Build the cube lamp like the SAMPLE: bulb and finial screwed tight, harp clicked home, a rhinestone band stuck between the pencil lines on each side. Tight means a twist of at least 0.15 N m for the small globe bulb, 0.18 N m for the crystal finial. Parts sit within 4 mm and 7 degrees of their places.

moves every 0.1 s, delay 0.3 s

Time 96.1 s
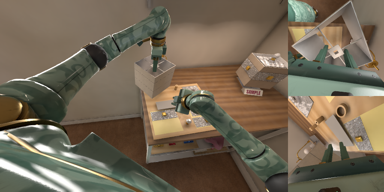C549 R543616344482576562478559422023e594583252 L515583379499600500504500600050e456547343

R500509494507492490500
R500506496504495494500
R500502498502498497500
hold
hold
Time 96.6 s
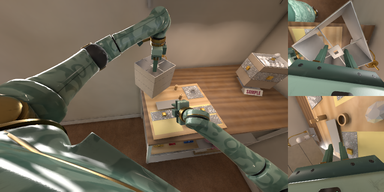C549 R543623340486568572511574433020e597587245 L515583379499600500504500600050e456547343

R500500499
R500500500
R498503502
R496507504
R496511507
R497512509
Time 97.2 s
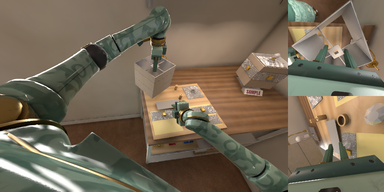C549 R543624340486567573512574434020e597588244 L515583379499600500504500600050e456547343

R498511509
R498510508
R498508507
R499506506
R499503505
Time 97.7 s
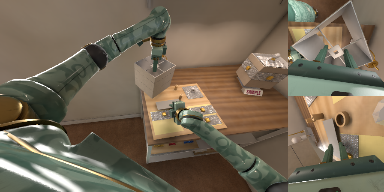C549 R542630344486567573512574434020e593589246 L515583379499600500504500600050e456547343

R499502505
R499502506
R499502506501501500500
R499502505
hold
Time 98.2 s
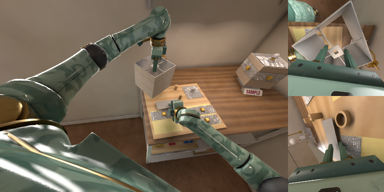C549 R541632347486567573512574434020e591589249 L515582379499600500504500600050e456547344

R500502502500500500500
hold
R500502502
hold
R500500502
R500498502
R500495504
R499493505500500500497
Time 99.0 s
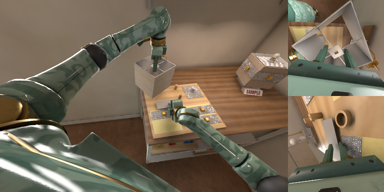C549 R541632348487567573512574434019e590589250 L515583379499600500504500600050e456547344

R498492505500500500497
R498492506
R498493508
R499493509
R499495508
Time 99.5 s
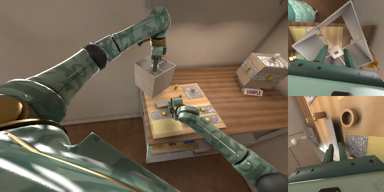C549 R540630350487567573512574434017e590587251 L515583379499600500504500600050e456547343

R498496507
R499498506
R499499504
hold
hold
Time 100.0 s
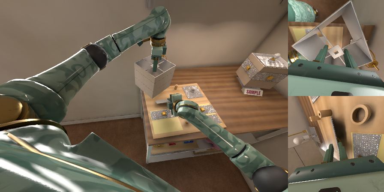C549 R540627354487567573512574434017e588585255 L515583379499600500504500600050e456547343

hold
R500497502
R499495505
R498493507
R498493507
R499493508
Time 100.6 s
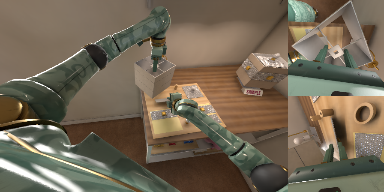C549 R539627356487567573512574434017e587585256 L515583379499600500504500600050e456547343

R499494509
R498495508
R498497507
R499499506
R500502504
